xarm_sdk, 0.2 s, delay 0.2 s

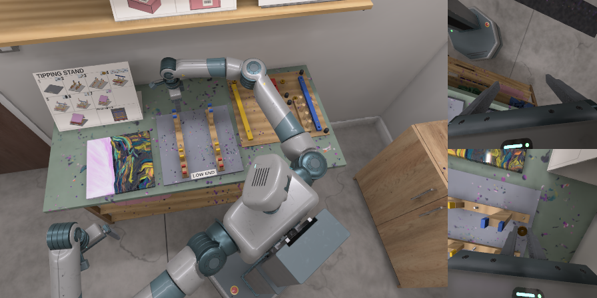R 715 -70 116, -1 0 -100, 92 -39 -1, 25. L 343 525 163, 0 0 -100, 0 100 0, 128. Base. Camera -43 283 1228, 35 -30 -89, -63 -77 1
right.set_servo_cartesian([714.6, -70.3, 115.9, -179.6, 0.3, 66.9])
right.set_gripper_position(167)
left.set_servo_cartesian([343.0, 525.0, 162.8, -179.9, -0.1, 180.0])
left.set_gripper_position(850)
base.move(0.0, 0.0, 0.0)

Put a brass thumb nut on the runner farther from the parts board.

right.set_servo_cartesian([718.2, -66.5, 84.2, -179.9, -0.1, 67.0])
right.set_gripper_position(0)
left.set_servo_cartesian([342.7, 524.3, 163.4, -180.0, -0.1, 180.0])
